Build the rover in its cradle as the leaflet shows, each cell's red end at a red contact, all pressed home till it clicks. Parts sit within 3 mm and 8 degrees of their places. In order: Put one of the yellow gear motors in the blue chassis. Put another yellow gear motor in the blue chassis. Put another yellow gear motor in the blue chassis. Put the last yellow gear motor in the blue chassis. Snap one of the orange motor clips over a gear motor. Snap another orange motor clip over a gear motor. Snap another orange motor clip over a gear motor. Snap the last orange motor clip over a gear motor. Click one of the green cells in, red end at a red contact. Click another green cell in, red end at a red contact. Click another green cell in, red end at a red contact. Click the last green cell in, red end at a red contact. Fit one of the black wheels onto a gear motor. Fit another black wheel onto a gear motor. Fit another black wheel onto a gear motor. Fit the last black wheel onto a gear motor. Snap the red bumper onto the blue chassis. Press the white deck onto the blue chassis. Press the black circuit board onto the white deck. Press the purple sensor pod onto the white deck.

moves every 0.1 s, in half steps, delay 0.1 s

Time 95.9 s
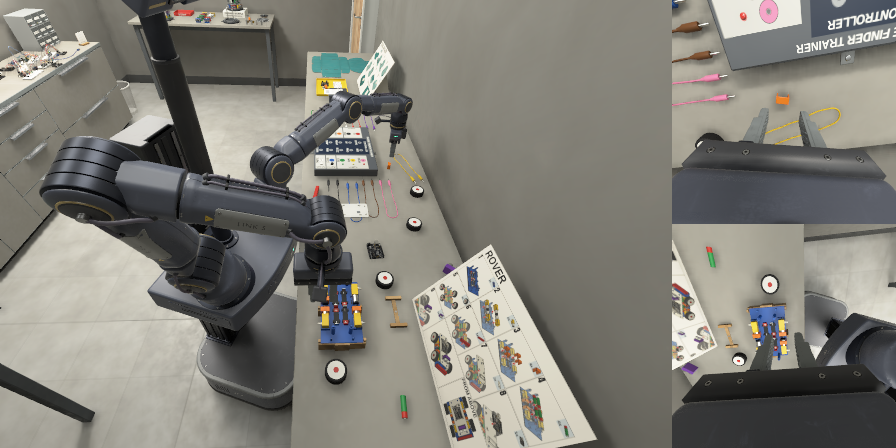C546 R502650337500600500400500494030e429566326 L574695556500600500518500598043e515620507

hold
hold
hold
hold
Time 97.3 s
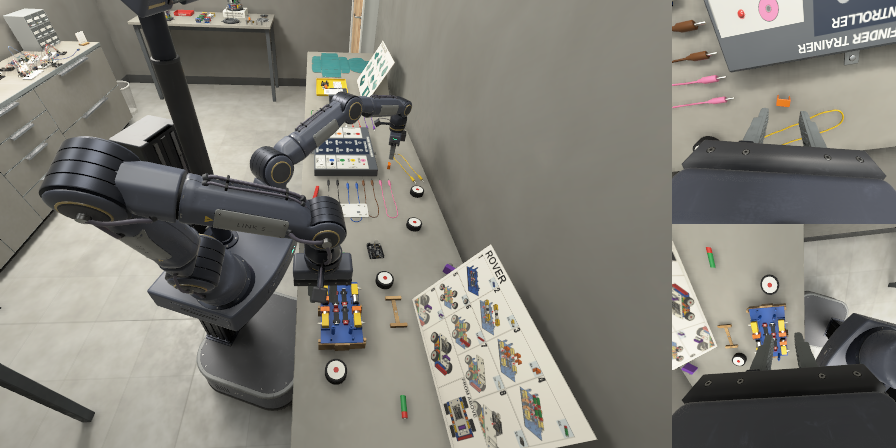C546 R502650337500600500400500494030e429566326 L574699555500600500519500598043e516620507

L494562496
L496550498
L498528500
L498510500
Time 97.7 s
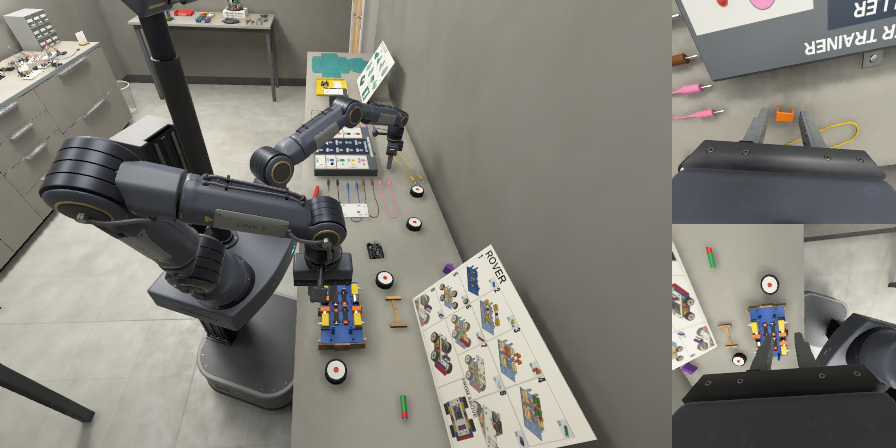C546 R502650337500600500400500494030e429566326 L573711555500600500521500598043e516625508

hold
hold
L498496498500500500460
L498498498500500500460
L498498500500500500460
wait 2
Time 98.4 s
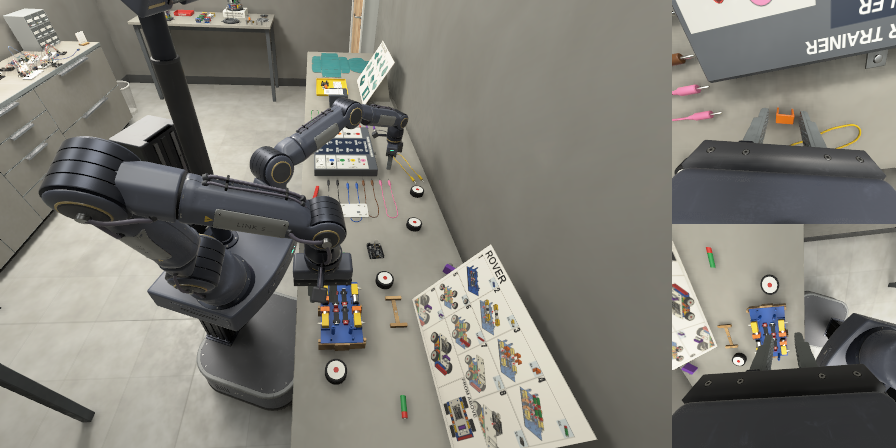C546 R502650337500600500400500494030e429566326 L574712555500600500521500598043e517626508

L496496498500500500468
hold
hold
hold
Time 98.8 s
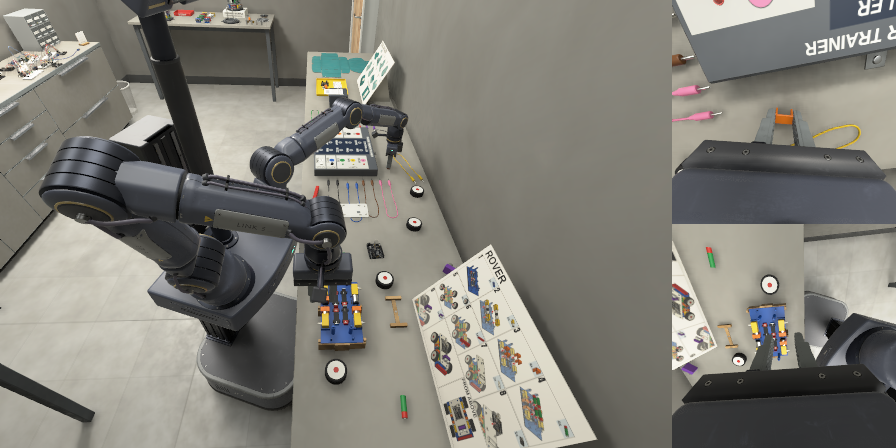C546 R502650337500600500400500494030e429566326 L573712555500600500521500598023e516626508

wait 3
R498488498 L498486498
R498474498 L498468498
R496456498 L496440494500502500500
R496446500 L493422486500506500500
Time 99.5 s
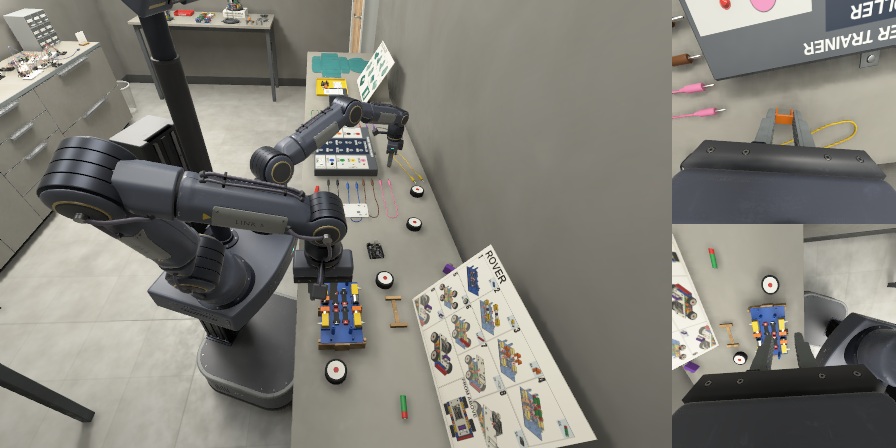C546 R502646336500600500400500494030e428566326 L573707555500600500521500598023e516624508

R496450500 L487426453500512500500
R496466498 L478448421500518500500
R498484498 L473468400500520500500
L472480394500520500500
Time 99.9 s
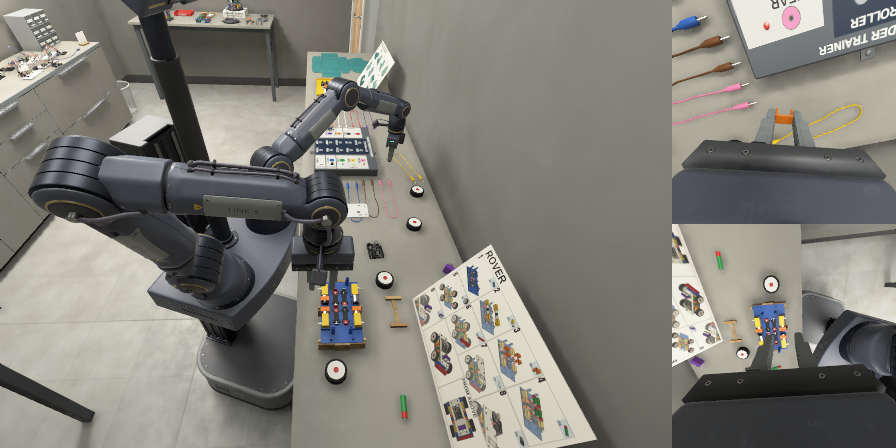C546 R502637336500600500400500494030e425566327 L570694543501600500530500595023e512607503

L470488390500522500500
L468490390500522502500
L468490390500520502500
L470488392498520500500
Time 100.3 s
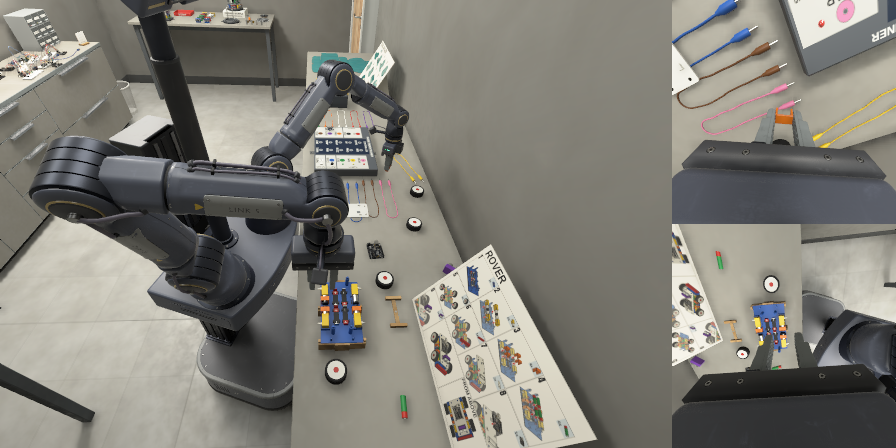C546 R502637337500600500400500494030e426566327 L565692521500600501545499589023e505591494

L470488390498522500500
L472490394500520500500
L470490390500520502500
L470488394500520502500
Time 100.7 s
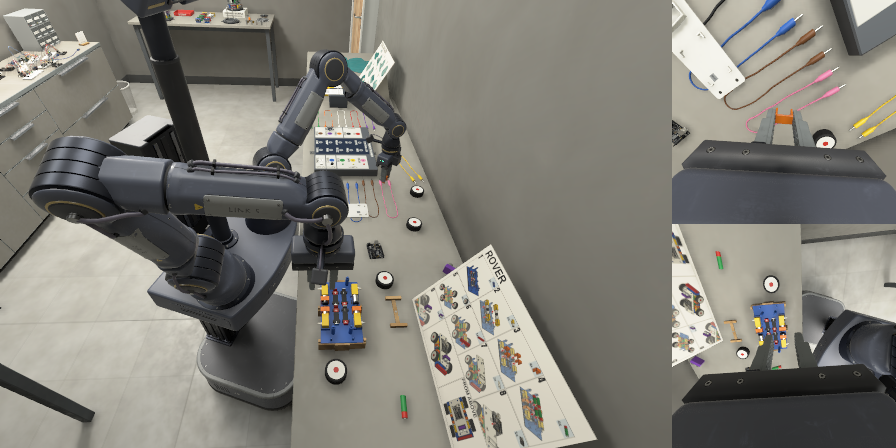C546 R502637337500600500400500494030e426566327 L559690498501600501558499582023e500582487

L472488394498522500500
L470490392498522500500
L470490392500520500500
L472488392500520500500
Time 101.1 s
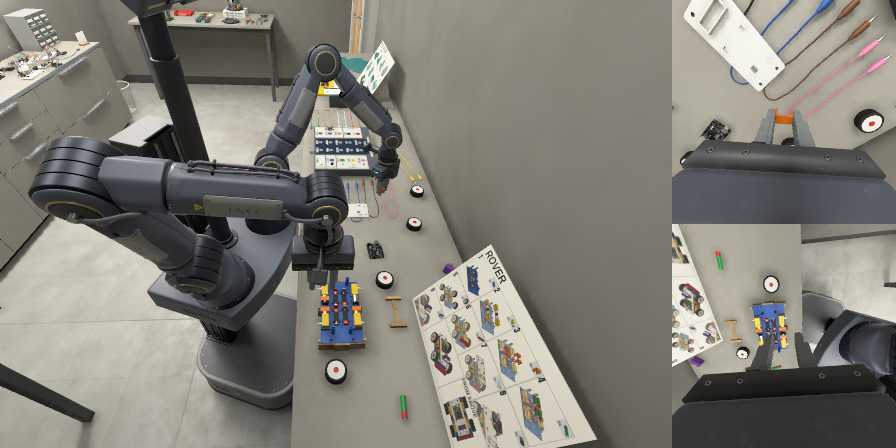C546 R502637337500600500400500494030e426566327 L553688475500600500570500571023e496577481

L472488394500520500500
L470490394500520500500
L470490394498520500500
L470490392498522502500
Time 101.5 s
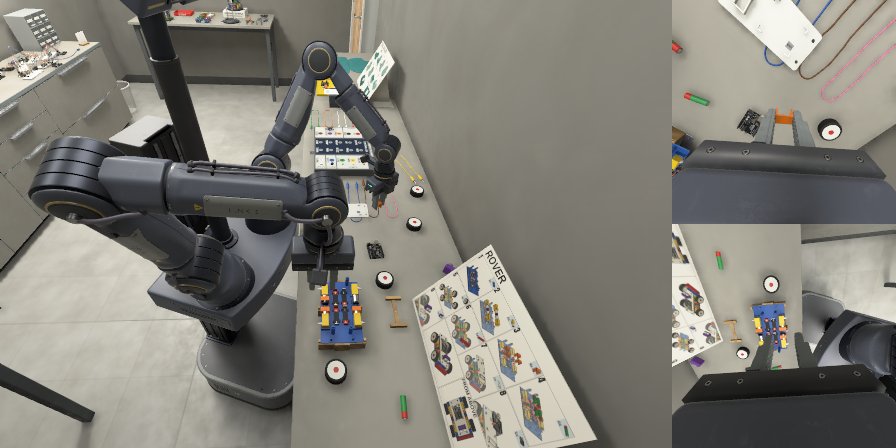C546 R502637336500600500400500494030e426566327 L547686452501600501580499560023e494574475

L472490394500522502500
L472490396500520500500e520504471
L470490392498520500500
L470490394498520500500
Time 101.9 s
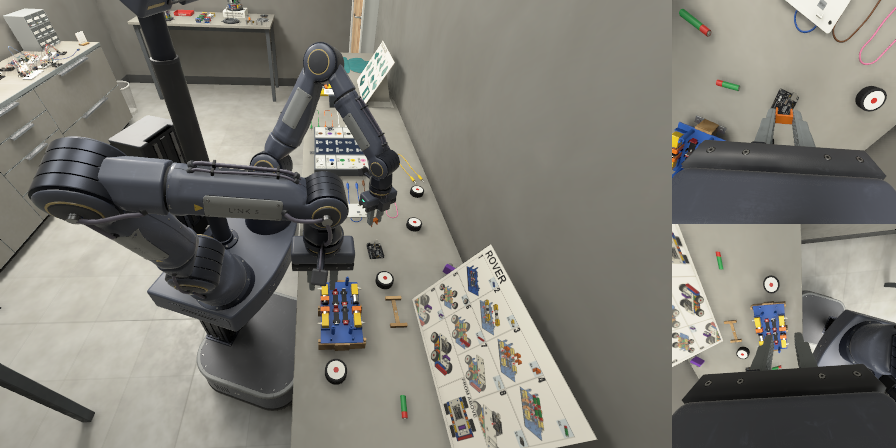C546 R502637336500600500400500494030e426566327 L542684432500600501587499549023e497574469

L472490392500522500500
L472490394500520500500
R498498500 L470490394500520500500
L470490392498522500500
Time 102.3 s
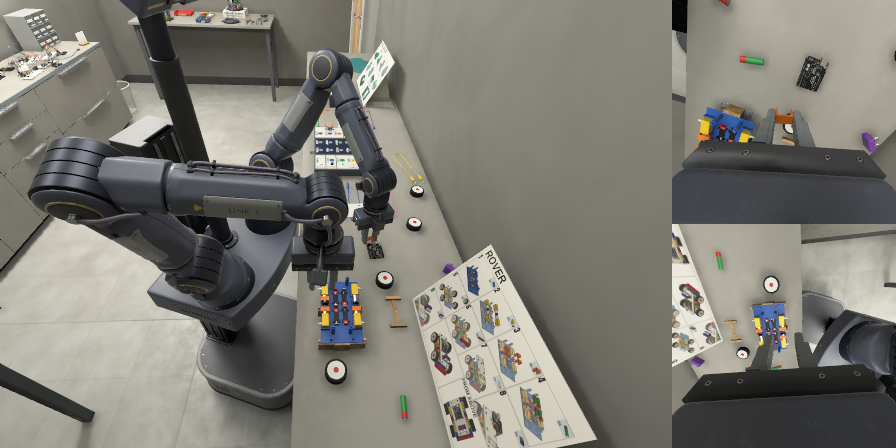C546 R502637336500600500400500494030e425566327 L536682406500600501594500533023e502575459

L472490396498520500500
L472490396498520500500
L472492396500520500500
L472498396500520500500
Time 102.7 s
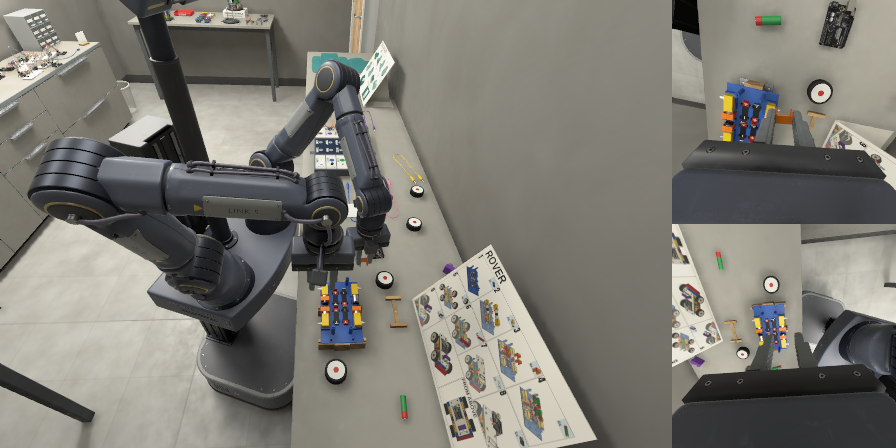C546 R502637336500600500400500494030e425566327 L530680383500600500598500518023e506577446

L476524419500518500500
L485548447498514500500
L493550474498508500500
L496536492
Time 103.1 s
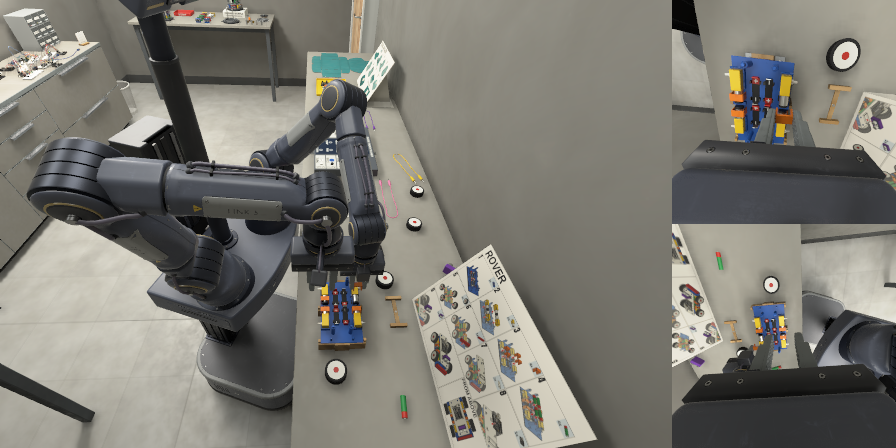C546 R502637336500600500400500494030e425566327 L526685368500600501600500507023e510583431

L498518502
hold
hold
hold
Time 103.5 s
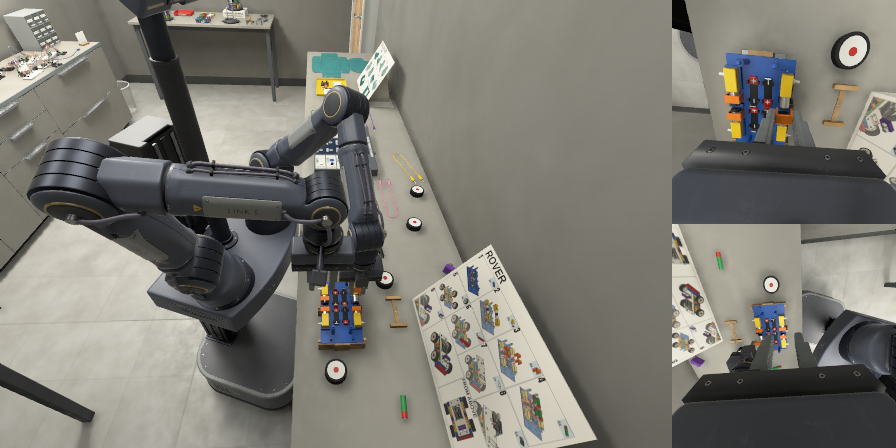C546 R502637336500600500400500494030e425566327 L526690367500600500600500506023e512585429

hold
hold
R500498504
R500498506 L500500504
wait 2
L498500502
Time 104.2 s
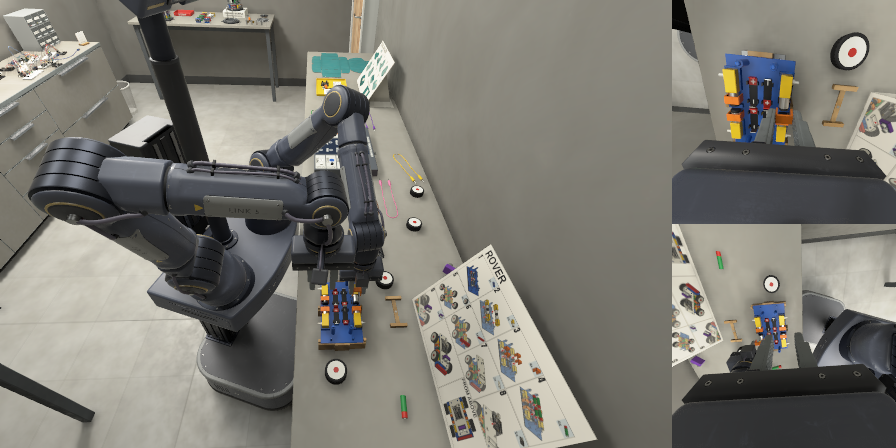C546 R502637337500600500400500494030e426566327 L526691368500600500600500506023e512585429

hold
L498502502500502500500
L498508504
L498520504
L498532504
L500534504498502500500
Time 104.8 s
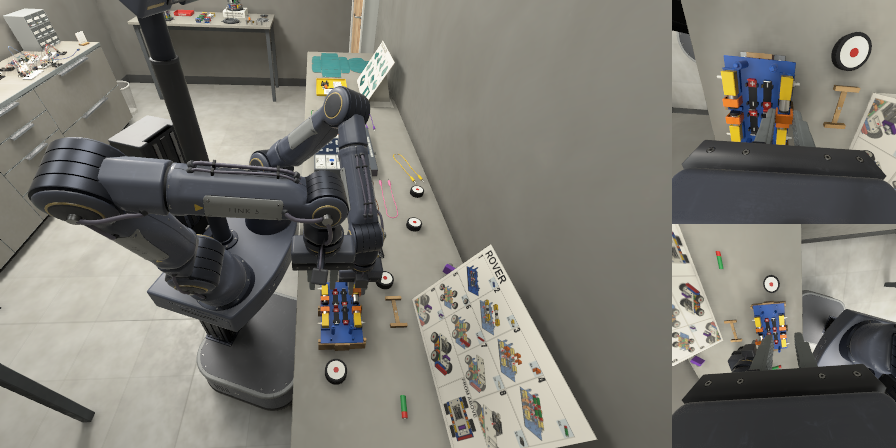C546 R502637337500600500400500494030e426566327 L526693368500600500600500505023e512586428

L500528502
L498520502
L498518502
L498520502
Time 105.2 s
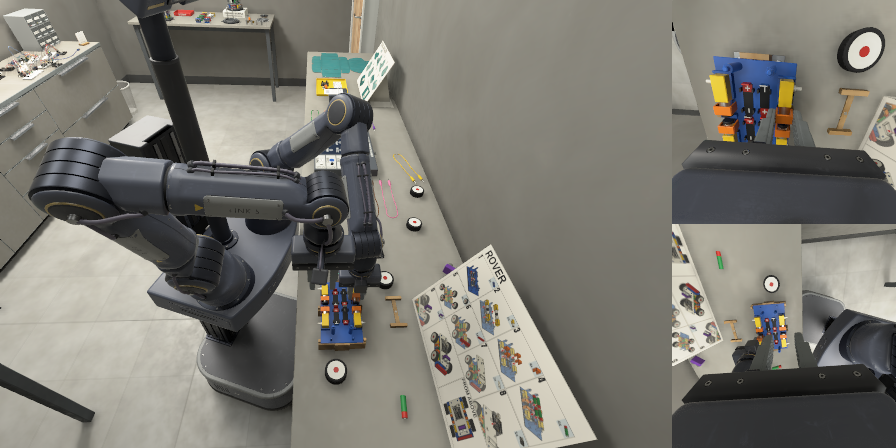C546 R502637337500600500400500494030e426566327 L526699368500600499600500504023e514589426

L498522502
L498520502
L498528502
L500532502
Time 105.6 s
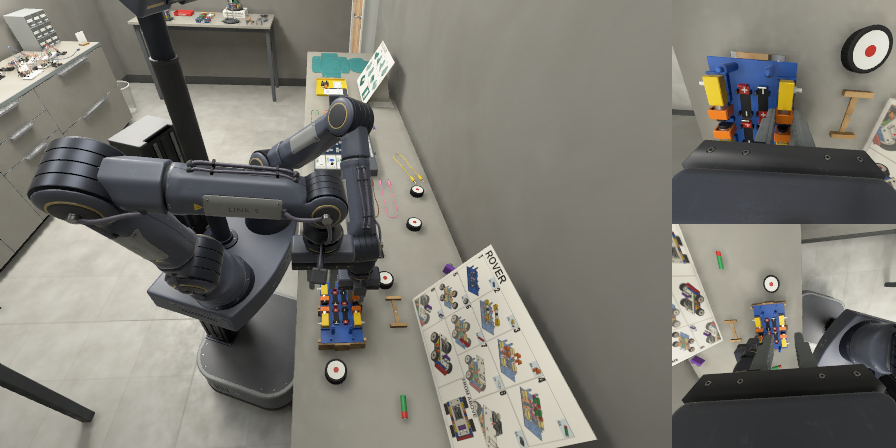C546 R502637337500600500400500494030e426566327 L526702368500600499600500504023e515590425

L500532502
hold
hold
L498520502
L498510502
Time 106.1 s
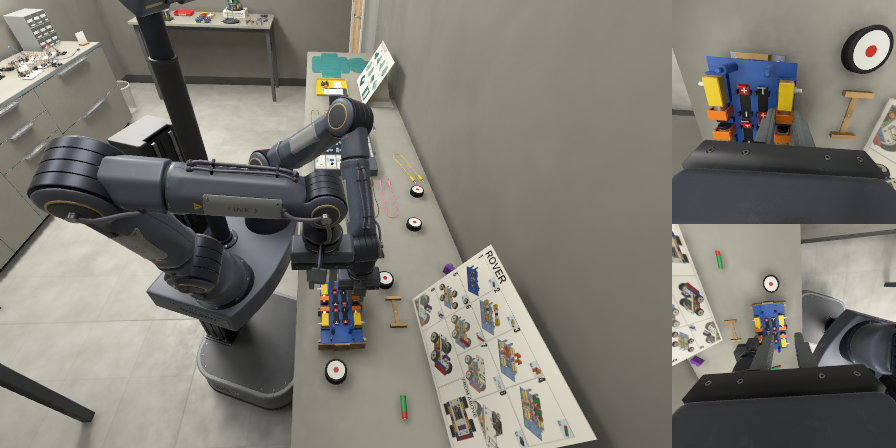C546 R502637337500600500400500494030e426566327 L526702368500600499600500504023e515590425

L498504502
L498502502500500500510
R498498502 L498500502500500500506
hold
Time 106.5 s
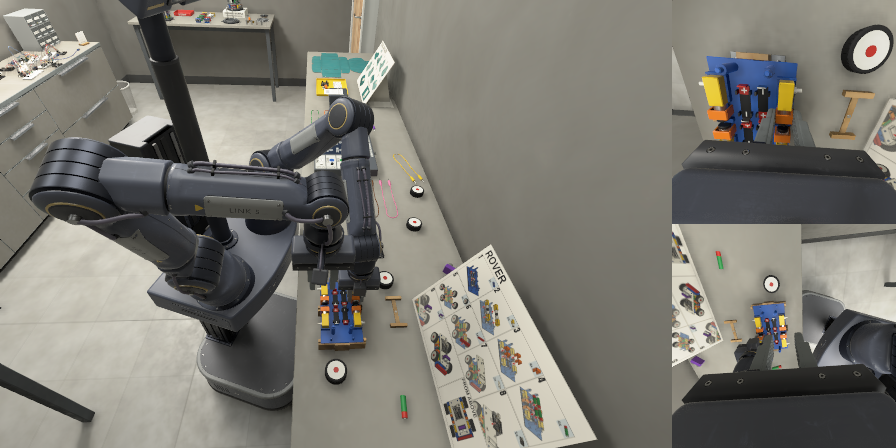C546 R502637337500600500400500494030e426566327 L526702368500600499600500504023e515590425

hold
hold
hold
R500500502 L500498502
R506506496 L500488502
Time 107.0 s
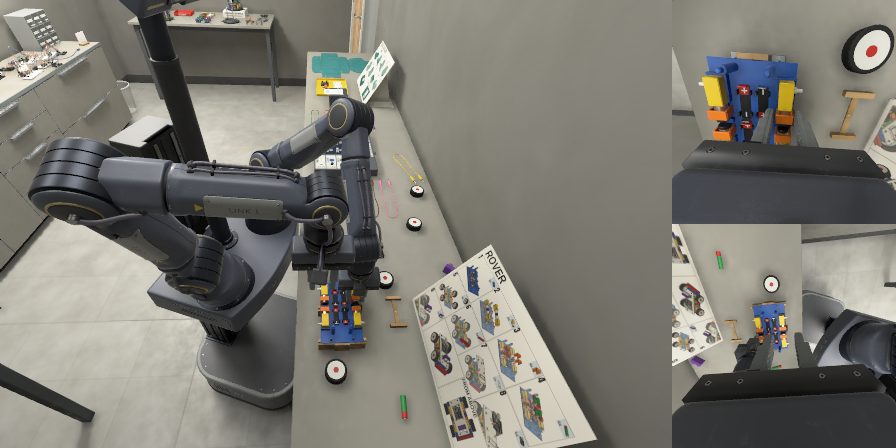C546 R502637337500600500400500494030e426566327 L526702368500600499600500504029e515590425

R515516489 L500474502
R531530480500502500500 L498452502
R546544470500504498503 L498434506
R558556461 L501424526
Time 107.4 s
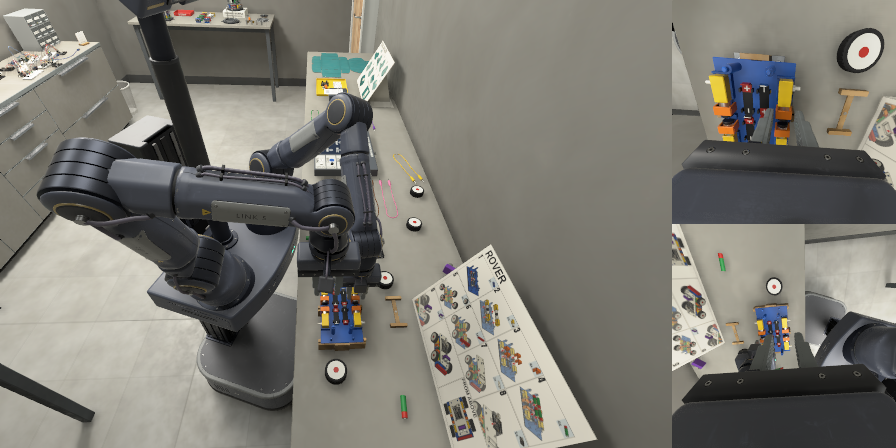C546 R506641334500600500400500495030e430566326 L526697368500600499600500504029e513588427

R565560456500502500500 L501426552
R567562456498504500500 L502444578
R567562456498504498504e584520497 L503464592
R567562456500504498500 L504474600
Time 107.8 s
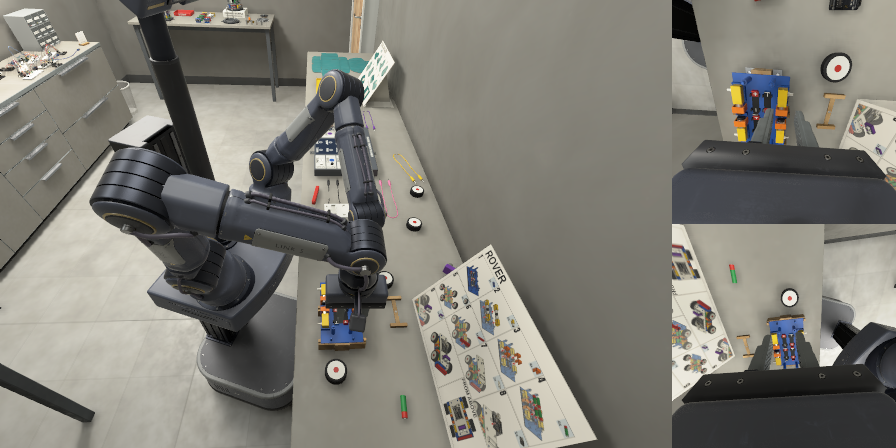C546 R520654325500600500400500497033e446569325 L526682378500600499600500504029e508579440

R567560456 L504476600
R567562454498504498500 L503474598502500500500
R567564454498504498500 L503474598
R567562454 L502474600
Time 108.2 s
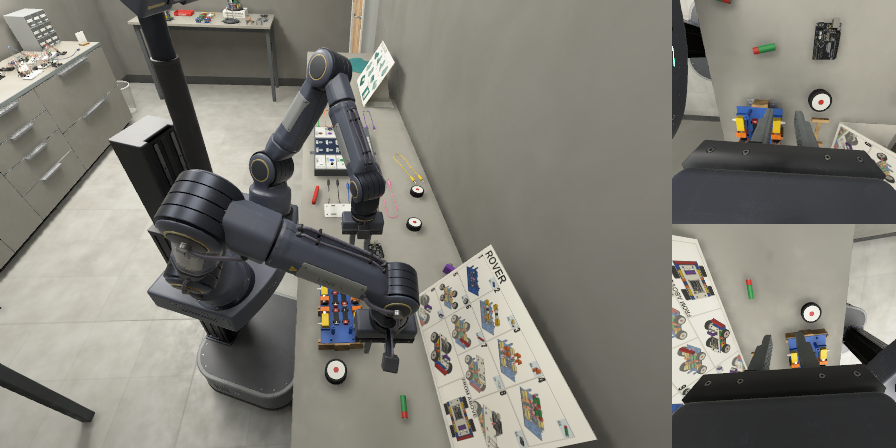C546 R534667315500600500400500500034e463575323 L527677399500600499600500504029e500573458

R567562454500504500500 L505476598
R562566457 L503478590
R556574463500504498500 L504480578
R537576474 L501484556
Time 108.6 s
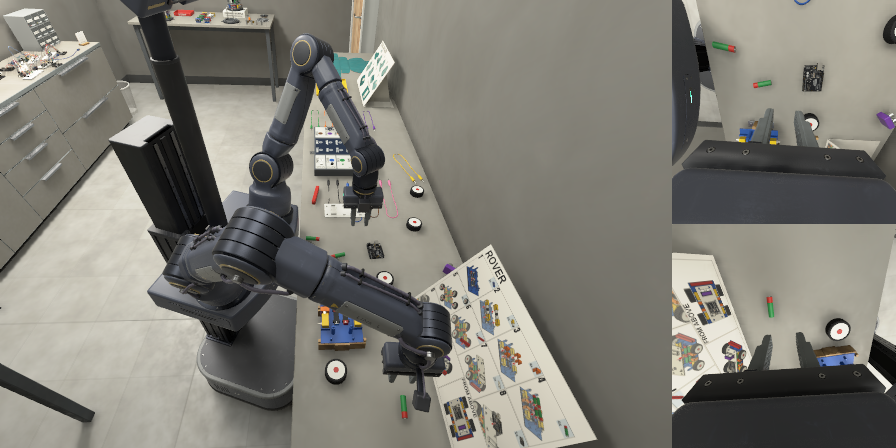C546 R549681305499600500400499502034e480588319 L528672420500600499600500504029e487569471

R521574487498502498500 L500490534
R506554496 L497496516
R502534500
R498516500
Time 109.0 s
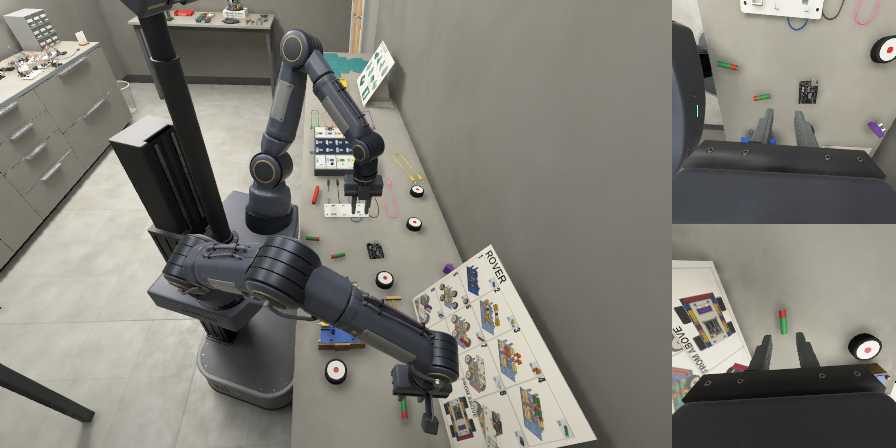C546 R554697301500600500400500504034e488598317 L529670428500600500600500504029e481568474

hold
hold
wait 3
R500498500
L500500500
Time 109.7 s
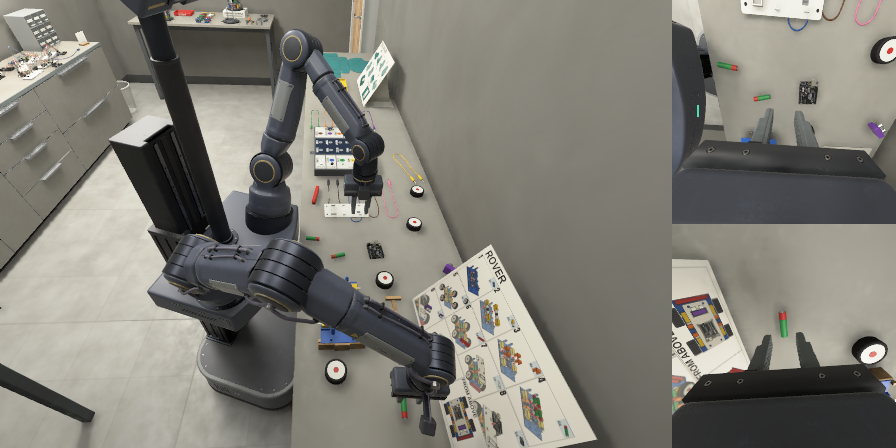C546 R554699301500600500400500504034e488599316 L529670428500600500600500504029e482568474

R498498500
hold
L498498500
R498500500
R498512500
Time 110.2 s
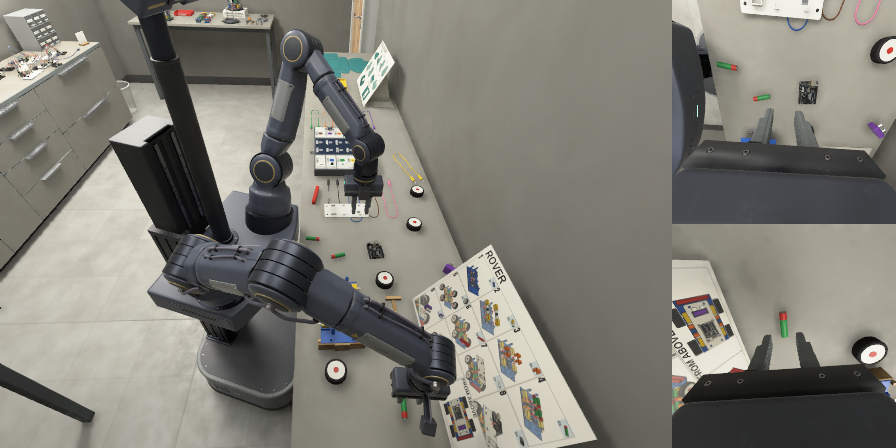C546 R554699301500600500400500504034e489599316 L529670428500600500600500504029e482568474

R498528498
R498550498500502500500
R498562498
R498554500
